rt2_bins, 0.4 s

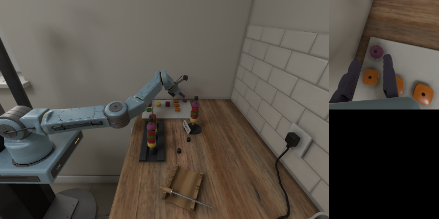R 782 364 70, 67 31 -68, 43 -90 0, 40. Camera 669 -560 503, 0 87 -50, 100 0 1

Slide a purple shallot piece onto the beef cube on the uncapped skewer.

0 133 130 125 128 128 128 112
